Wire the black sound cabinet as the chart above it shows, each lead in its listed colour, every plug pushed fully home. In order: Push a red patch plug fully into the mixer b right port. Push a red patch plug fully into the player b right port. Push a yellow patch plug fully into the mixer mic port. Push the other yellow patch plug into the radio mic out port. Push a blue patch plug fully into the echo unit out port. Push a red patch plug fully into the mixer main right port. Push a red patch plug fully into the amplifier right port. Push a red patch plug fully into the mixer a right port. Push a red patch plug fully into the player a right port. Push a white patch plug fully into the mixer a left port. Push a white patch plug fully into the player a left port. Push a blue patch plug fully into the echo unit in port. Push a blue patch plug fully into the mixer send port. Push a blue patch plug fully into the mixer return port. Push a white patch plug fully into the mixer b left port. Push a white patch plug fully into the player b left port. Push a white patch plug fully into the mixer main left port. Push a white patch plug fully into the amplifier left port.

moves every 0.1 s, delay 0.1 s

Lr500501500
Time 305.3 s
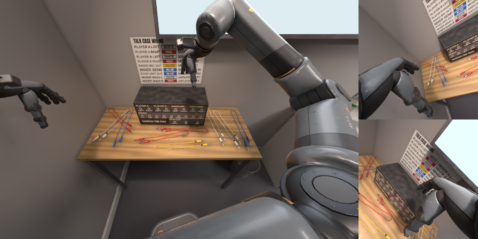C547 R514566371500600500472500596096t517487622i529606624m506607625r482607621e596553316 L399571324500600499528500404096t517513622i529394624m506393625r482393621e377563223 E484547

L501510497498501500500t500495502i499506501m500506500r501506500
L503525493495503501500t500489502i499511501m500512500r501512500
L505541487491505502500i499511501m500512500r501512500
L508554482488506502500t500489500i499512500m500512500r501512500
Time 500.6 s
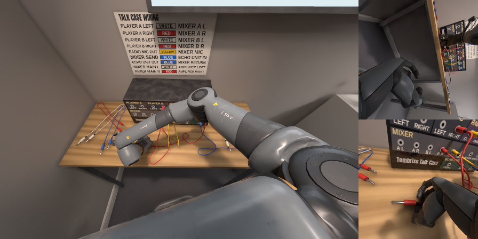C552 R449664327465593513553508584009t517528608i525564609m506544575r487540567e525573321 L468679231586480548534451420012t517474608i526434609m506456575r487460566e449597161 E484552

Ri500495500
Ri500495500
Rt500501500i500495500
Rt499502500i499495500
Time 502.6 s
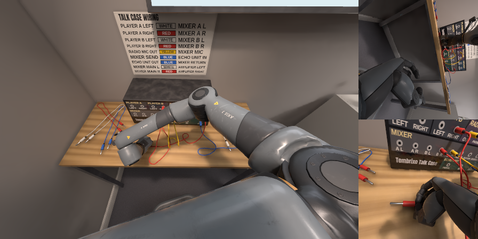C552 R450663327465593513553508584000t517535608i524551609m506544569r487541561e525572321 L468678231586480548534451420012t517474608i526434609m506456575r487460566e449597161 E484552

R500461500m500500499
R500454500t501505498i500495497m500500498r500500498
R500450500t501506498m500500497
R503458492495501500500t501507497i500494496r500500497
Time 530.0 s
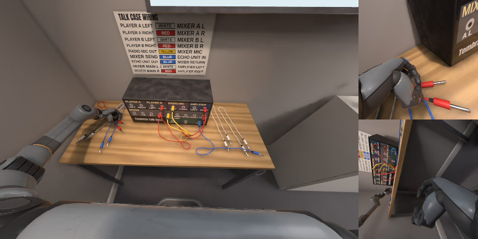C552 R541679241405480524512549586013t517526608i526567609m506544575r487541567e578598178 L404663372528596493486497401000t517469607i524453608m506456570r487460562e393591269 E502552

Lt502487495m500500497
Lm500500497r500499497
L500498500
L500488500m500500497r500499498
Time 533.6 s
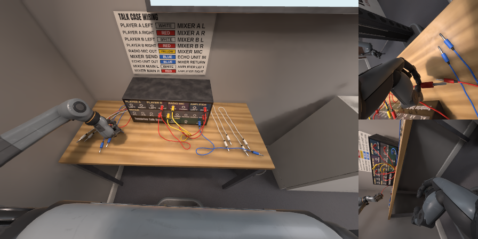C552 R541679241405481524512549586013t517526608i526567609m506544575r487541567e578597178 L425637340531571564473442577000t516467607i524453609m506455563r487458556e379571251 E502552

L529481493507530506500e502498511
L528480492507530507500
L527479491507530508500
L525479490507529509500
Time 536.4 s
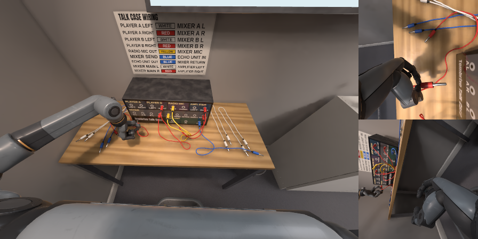C552 R541679241405481524512549586013t517526608i526567609m506544575r487541567e578598178 L449639337559573535558432545000t516467607i524453609m506455563r487458556e384575264 E502552

hold
hold
hold
hold
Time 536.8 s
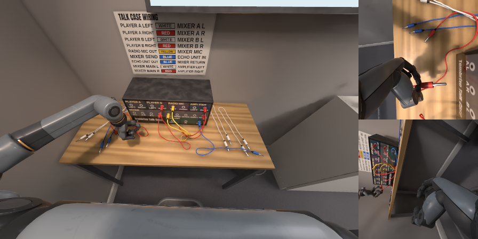C552 R541679241405481524512549586013t517526608i526567609m506544575r487541567e578598178 L449639337559573535558432545000t516467607i524453609m506455563r487458556e383575264 E502552

L502502506500502500500
L504504513501504501500
L505506517501505501500
L505506517501504501500
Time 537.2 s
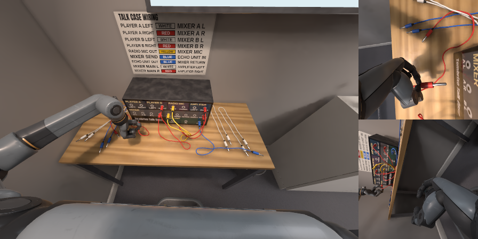C552 R541679241405481524512549586013t517526608i526567609m506544575r487541567e578598178 L450640340560573533560432542000t516467607i524453609m506455563r487458556e386578267 E502552

L504505517501503501500
L504505515
L502502512
L499500510
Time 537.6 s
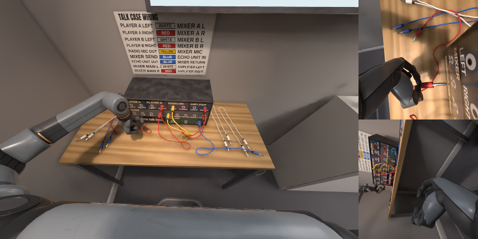C552 R541679241405481524512549586013t517526608i526567609m506544575r487541567e578598178 L452643347560573531562432539000t516467607i524453609m506455563r487458556e389580272 E502552

L499498508
L499498506
L498497504
L496496502501500499500
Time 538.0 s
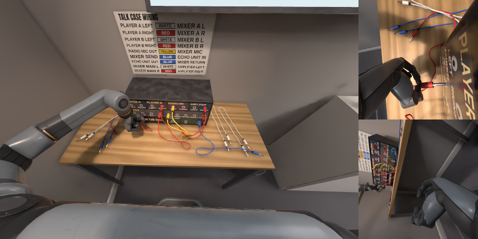C552 R541679241405481524512549586013t517526608i526567609m506544575r487541567e578598178 L452642350560574531562432539000t516467607i524453609m506455563r487458556e390581274 E502552

L495495501
L496495500501500499500
L497494501501499498500
L497495501
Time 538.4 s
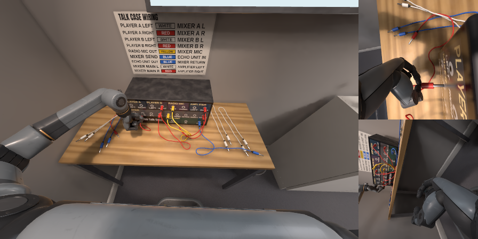C552 R541679241405481524512549586013t517526608i526567609m506544575r487541567e578598178 L450641351561573532562431538000t516467607i524453609m506455563r487458556e389580273 E502552

L497497500
L498498500
hold
hold
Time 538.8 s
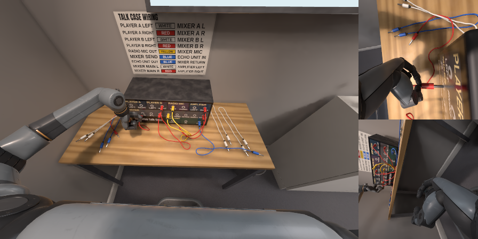C552 R541679241405481524512549586013t517526608i526567609m506544575r487541567e578598178 L449639351562572533560430539000t516467607i524453609m506455563r487458556e388579272 E502552

hold
L500500504
L500500509
L500500511
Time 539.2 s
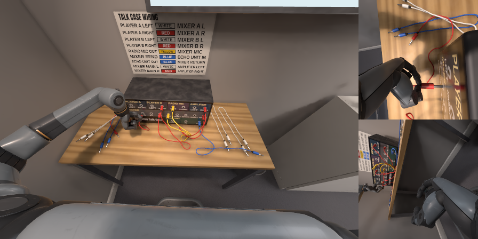C552 R541679241405481524512549586013t517526608i526567609m506544575r487541567e578598178 L449639352562572533560430539000t515467607i524453609m506455563r487458556e389579273 E502552

L501498513
L501498512
L500499510
L499498512
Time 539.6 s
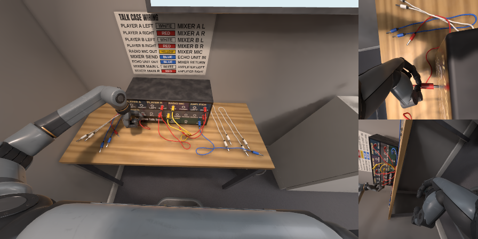C552 R541679241405480524512549586013t517526608i526567609m506544575r487541567e578598179 L449640355562572532561431539000t515467607i524453609m506455563r487458556e390580276 E502552

L500498513502500499500
L500498515
L500499515
L500498514502499500500
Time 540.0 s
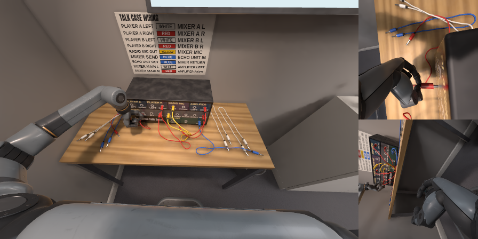C552 R541679241405480524512549586013t517526608i526567609m506544575r487541567e578598179 L450640356562571532560430538000t515466607i524452609m506455563r487458556e390580277 E502552

hold
hold
L500498508
L500499509
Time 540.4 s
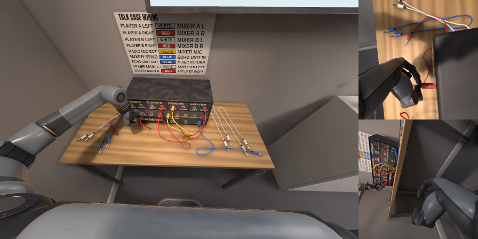C552 R541679241405480524512549586013t517526608i526567609m506544575r487541567e578598178 L450640357562571533560430538000t515467607i524452609m506455563r487458556e391581276 E502552

L500499509
L500498510501499500500
hold
L500499511
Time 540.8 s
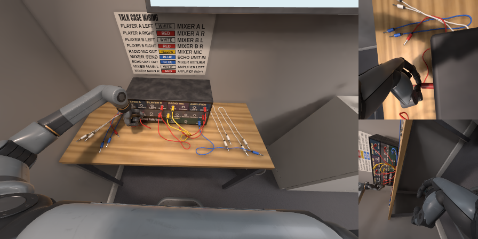C552 R541679241405480524512549586013t517526608i526567609m506544575r487541567e578598179 L450640358562571534560430538000t515467607i524452609m506455563r487458556e391581277 E502552

L500499512502500499500
hold
L499498512502499500500
hold
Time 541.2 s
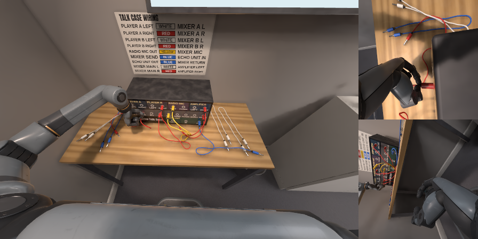C552 R541679241405480524512549586013t517526608i526567609m506544575r487541567e578598179 L450640359562571534560429538000t515467607i524452609m506455563r487458556e391581278 E502552

hold
L500502494t503489495r500499500
L501502487t503493497i500505495m500501503r500500502
L501502487t502500499i501491499m500500506r500502506
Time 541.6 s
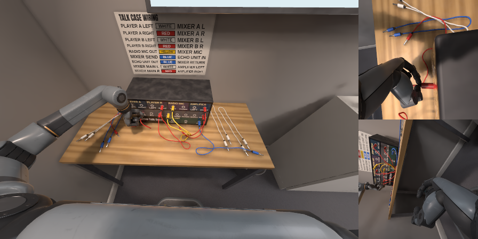C552 R541679241405480524512549586013t517526608i526567609m506544575r487541567e578598179 L450640357561570537560429537000t516467608i524452609m506455563r486458556e390580276 E502552

L500500489t501506501i502482501m500502508r500501507
L499500492t500507501i502481501m500501508
L498498497t499507501i501488501m500500506r500501505
L491491496t500503499
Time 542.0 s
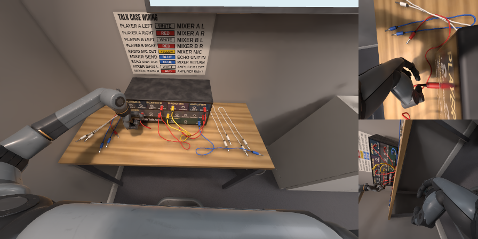C552 R541679241405480524512549586013t517526608i526567609m506544575r487541567e578598179 L450640354561570536560429537007t517471608i525438609m506457571r487459563e389580273 E502552

L485483490499499500500t500500499
L485480483499490503500r500500501
L490482478499481505500
L494485477498475506500
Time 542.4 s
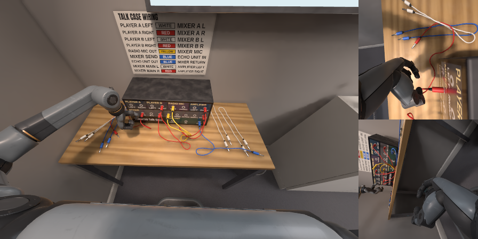C552 R541679241405481524512549586013t517526608i526567609m506544575r487541567e578598178 L445634349558572539558430542013t517474608i526433609m506456575r487460566e385574268 E502552

L496486479497473507500
L498484482496472507500
L498481484495471507500
L498478486494471506500
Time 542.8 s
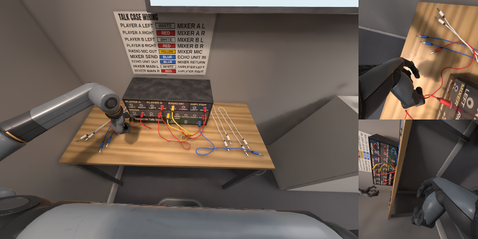C552 R541679241405480524512549586013t517526608i526567609m506544575r487541567e578598178 L442628340532578554544437564012t517473608i526433609m506456575r487460567e383569266 E502552

L500476490493472505500
L501475495493472505500
L501474498493472505500e509487524
L501473500492472504500e507474524
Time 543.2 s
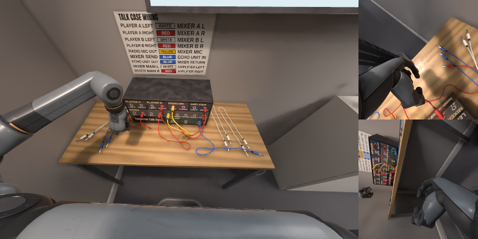C552 R541679241405480524512549586013t517526608i526567609m506544575r487541567e578598178 L440618336502584554517446583012t517473608i526433609m506456575r487460567e385569273 E502552

L499472501492471502500e506473519
L494474500492471501500e503474511
L488477499492472501500e500475504
L482483499492472500500e497478498
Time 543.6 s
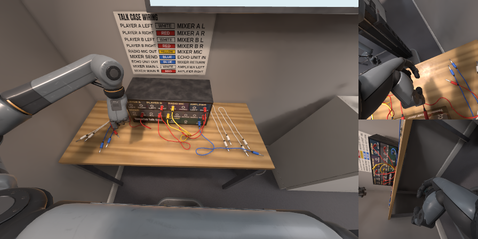C552 R541679241405480524512549586013t517526608i526567609m506544575r487541567e577598178 L438607335478589539482457588012t517473608i526433609m506456575r487460567e387558280 E502552

L478489499492472499500e495486493
L475496500492472498500e494493490
L474503501492472497500
L475509504492472497500
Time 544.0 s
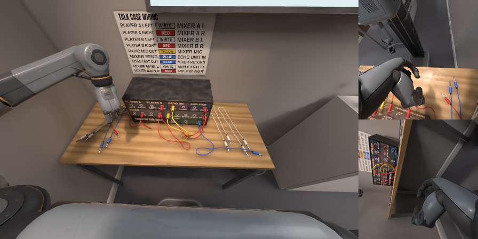C552 R541679241405480524512549586013t517526608i526567609m506544575r487541567e578598178 L429601334467593516446468578012t517473608i526433609m506456575r487460567e386551278 E502552

L478513506493473496500
L480516509494473495500
L481518510494472494500
L482519511495472494500
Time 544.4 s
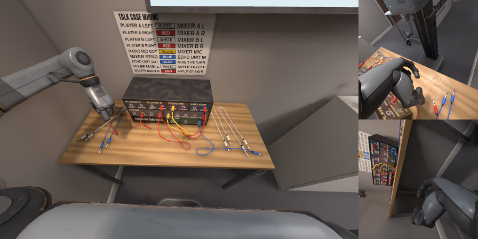C552 R541679241405481524512549586013t517526608i526567609m506544575r487541567e578598178 L419607335471595492417479551012t517473608i526433609m506456575r487460567e385554275 E502552

L484520512496473494500
L485520512496473493500
L486521512497472492500
L486522512499471494500
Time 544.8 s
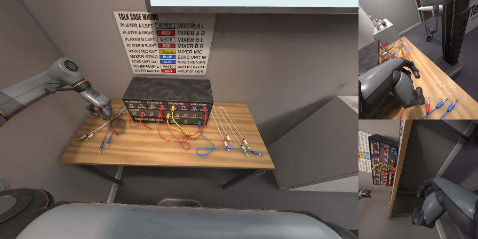C552 R541679241405481524512549586013t517526608i526567609m506544575r487541567e578598178 L413615340488596475401491513012t517473608i526433609m506456575r487460567e384559274 E502552

L486523512500471497500
L487523511500471499500
L488523511501471499500
L488523510501471500500
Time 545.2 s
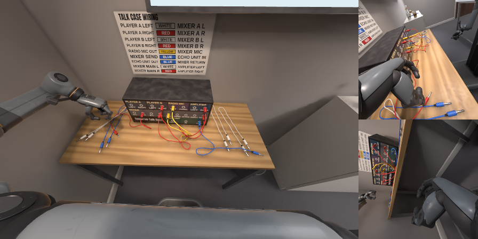C552 R541679241405481524512549586013t517526608i526567609m506544575r487541567e578598178 L407626345508596472406497465012t517473608i526433609m506456575r487460567e383563269 E502552

L489524509501471500500
L490525508501471500500e495506481
L492525506501471500500
L495526504501472500500
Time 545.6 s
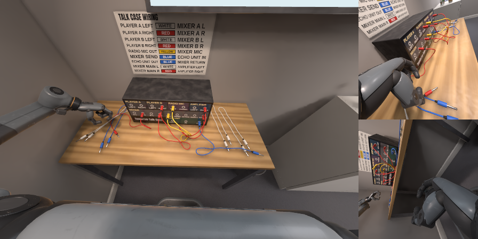C552 R541679241405481524512549586013t517526608i526567609m506544575r487541567e578598178 L403637349519596478430498429012t517473608i526433609m506456575r487460567e380566261 E502552

L497526502501473501500
L499523501501475501500
L500520500501479500500
L501520499501487500500
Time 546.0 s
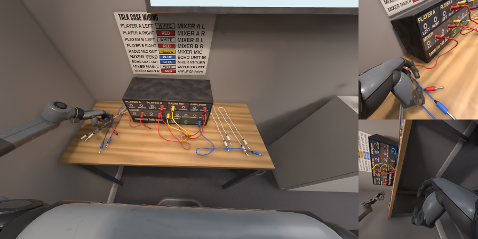C552 R541679241405481524512549586013t517526608i526567609m506544575r487541567e578598178 L401646350525596486459497409012t517473608i526433609m506456575r487460567e379566256 E502552

L501520500500493500500
L501513500500497500500
hold
hold
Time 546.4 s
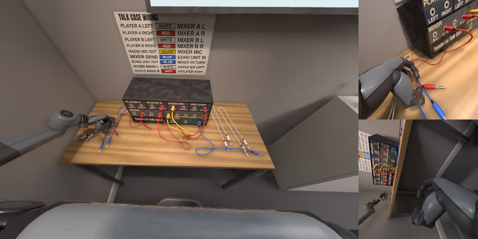C552 R541679241405481524512549586013t517526608i526567609m506544575r487541567e578598178 L401654350527596490473498404012t517473608i526433609m506456575r487460567e380568255 E502552

hold
hold
hold
L501501501
L501503501t500497499i500503499m500500499r500500499
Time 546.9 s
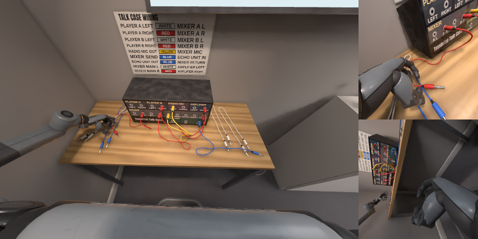C552 R541679241405481524512549586013t517526608i526567609m506544575r487541567e578598178 L401654350527596490472498404012t517473608i526433609m506456575r487460567e379568255 E502552

L501505501t500498500i500502500m500500501r500500501
L502506502500501500500t500498499i500502499m500501500r500500499
L502506502t501494498i500505498m500500498r500500498
L501505501t500501500i500500501m500500499r500499500
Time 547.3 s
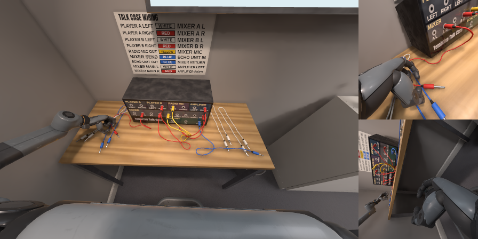C552 R541679241405481524512549586013t517526608i526567609m506544575r487541567e578598178 L402656351527596490472498404009t517472607i526435608m506456575r487460567e380570256 E502552

L501505501t500498499i500503499m500500499r500500499
L502505501t499502502i500499502m500500502r500500502
L502506501500501501500t500499500i500502499m500500501r500501500
L501506501t500501501i500499501m500500501r500500501
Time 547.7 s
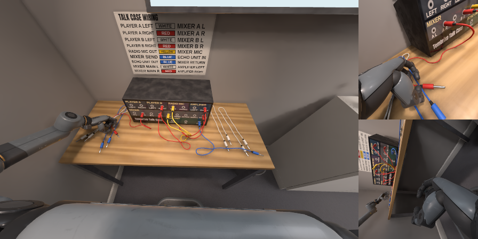C552 R541679241405481524512549586013t517526608i526567609m506544575r487541567e578598178 L403658351527596490471498404006t517470607i525438608m506456574r487460566e381572257 E502552

L500505501
L500505501
L501506501
L501506500
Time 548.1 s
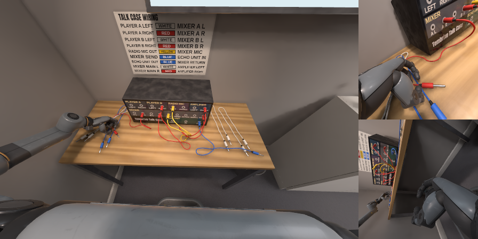C552 R541679241405481524512549586013t517526608i526567609m506544575r487541567e578598178 L403661352526596489471497404007t517470607i525437609m506456575r487460567e381574258 E502552

L500505500
L500505500
L500506500
L500506500
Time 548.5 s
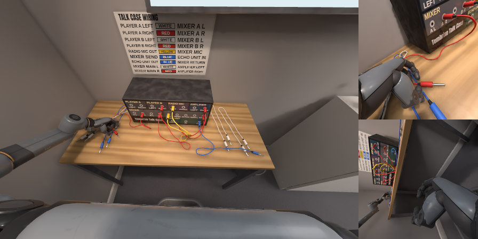C552 R541679241405481524512549586013t517526608i526567609m506544575r487541567e578598178 L403663352526596489471497404007t517470607i525437609m506456575r487460567e382576258 E502552

L500506500
L500499500t499500501
L500499500
hold
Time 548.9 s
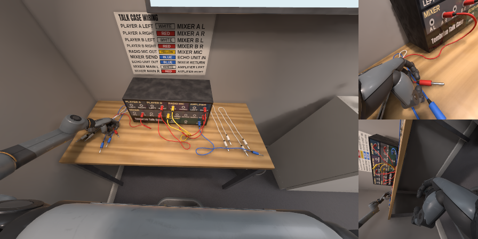C552 R541679241405480524512549586013t517526608i526567609m506544575r487541567e577598179 L403664352526596490471497404007t518470607i525437609m506456575r487460567e382576259 E502552

hold
hold
hold
Lt500496500i500505500
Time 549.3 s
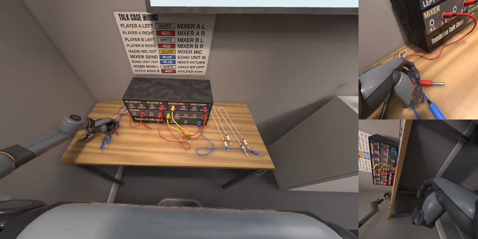C552 R541679241405480524512549586013t517526608i526567609m506544575r487541567e578598178 L403664352526596490471497404007t517470607i525437609m506456575r487460567e382576258 E502552

hold
hold
Lt500497500i500505500
Li500505500
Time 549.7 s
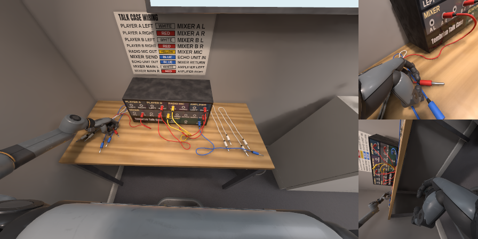C552 R541679241405481524512549586013t517526608i526567609m506544575r487541567e578598178 L403664352526596489471497404002t517468607i525442609m506456575r487460567e382576258 E502552

Li500500501
Lt500498499i500503498
Lt501493497i500507496m500500497r500500497
Lt501489495i499511493
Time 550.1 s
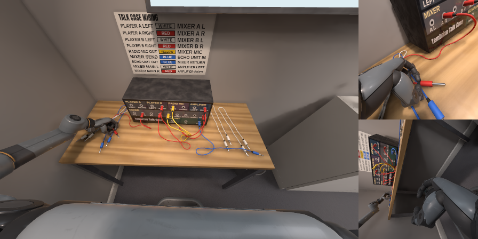C552 R541679241405481524512549586013t517526608i526567609m506544575r487541567e578598178 L403664352526596489471497404000t518466607i525444609m506456575r487460567e382576258 E502552

Li499509495m500500497r500500497
L500501500t501490496m500500497r500500497
Lt502490496i499509495m500500497r500500497
Lm500500497r500500497
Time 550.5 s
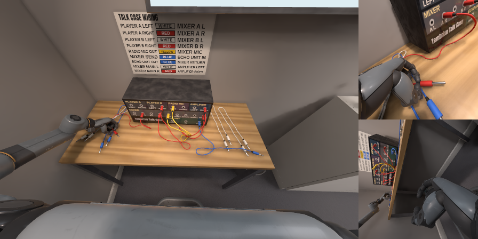C552 R541679241405481524512549586013t517526608i526567609m506544575r487541567e578598178 L403664352526596490471497404000t517464606i524448607m506456571r487460563e382576258 E502552

Lm500500497r500500497
Lt502490496m500500497
Li499509495m500500497r500499497
L500502500
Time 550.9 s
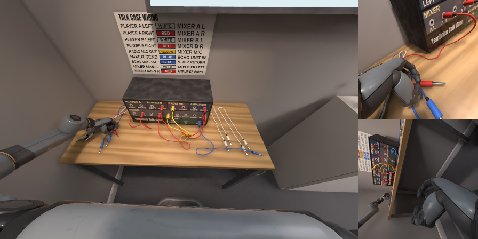C552 R541679241405480524512549586013t517526608i526567609m506544575r487541567e578598178 L403664352526596490471497404000t517464607i524448608m506456567r487460559e382576258 E502552

Lt502489495m500500497
Li499510494m500499498r500499499
L500494500
L500484500t502491496i499508495r500499499
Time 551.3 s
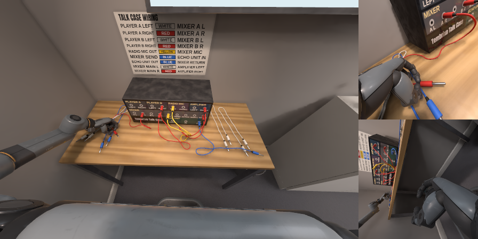C552 R541679241405480524512549586013t517526608i526567609m506544575r487541567e577598178 L403664352526596490471498404000t517463607i524448608m506456564r487458557e382576258 E502552

L500471501t502494498i500506497m500500501r500499500
L500460500t502497499i500503499m500500502r500500502
L500452500m500501504r500501504
L500449500
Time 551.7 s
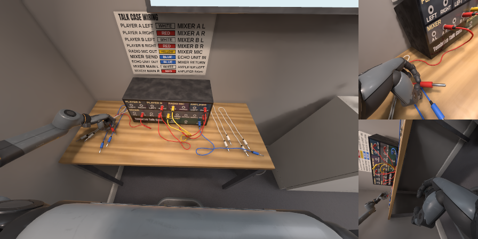C552 R541679241405481524512549586013t517526608i526567609m506544575r487541567e578598178 L403652352525596490471498404000t516463607i524448609m506455564r486457557e380567256 E502552

L511457499500507499500t501496499m500501504r500501503
L529472495502519500500i500504498
L542484491504528501500m500500502
L544486490506531501500r500500501
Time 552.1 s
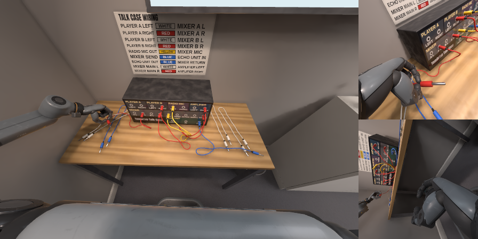C552 R541679241405480524512549586013t517526608i526567609m506544575r487541567e578598178 L408635351524596488459499409000t517464608i524448609m506457569r487459561e378557255 E502552

L541486488506532501500
L538487486507532501500
L535487485508531501500
L532488486509531502500
